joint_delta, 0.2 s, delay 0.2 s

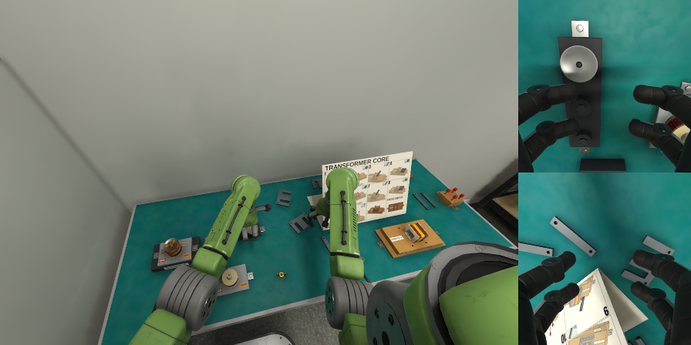R joints 21 -22 70 60 53 -139 -19, 442 -340 129, 0 0 -100, 63 78 0, 56, tips 19 -36 147, 18 36 146, -18 35 146, -18 -36 146. L joints -31 7 56 33 40 -119 72, 503 -55 92, -1 1 -100, -100 -1 1, 48, tips 19 32 130, 18 -32 130, -18 -32 130, -18 32 130. Torso joints 795. Base. Head -12 46. Camera 112 -18 823, 68 -14 -72, -21 -98 0

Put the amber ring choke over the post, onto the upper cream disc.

R500497502501501499501501t500500500i500500500m500500500r500500500 L500642351438440613440501t500500500i500500500m500500500r500501500 B500500500
